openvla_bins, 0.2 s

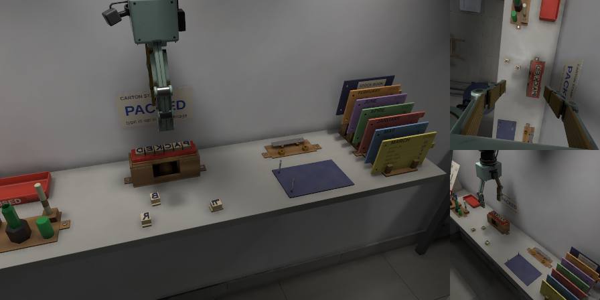R -142 -92 721, -2 81 58, -29 -56 78, 110. Camera 578, 2 -81 -58

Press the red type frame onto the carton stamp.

done
